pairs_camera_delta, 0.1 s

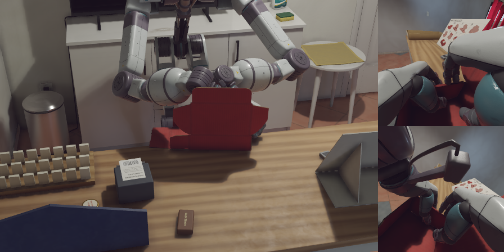R 200 -4 1920, 22 86 47, 98 -19 -12, 52, tips 21 22 153, 30 94 155, 6 94 155. L 238 29 1970, -2 100 -7, -100 -2 3, 19, tips 22 -38 153, 29 -78 154, 6 -78 155. Base. Camera 1902, 0 -84 -54

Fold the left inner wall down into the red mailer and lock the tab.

R: position x=-1 y=-1 z=-1 rotation rx=+1.2 ry=-1.7 rz=+2.7 grip=-6 thumb thumb_x=+0 thumb_y=+0 thumb_z=+0 middle middle_x=+1 middle_y=-12 middle_z=+0 | L: position x=+0 y=+3 z=-1 rotation rx=+0.1 ry=+0.0 rz=+0.0 grip=-1 thumb thumb_x=+0 thumb_y=+1 thumb_z=+0 index index_x=+0 index_y=+0 index_z=+0 middle middle_x=+0 middle_y=+0 middle_z=+0 | base forward=+0 left=+0 turn_left=+0.0
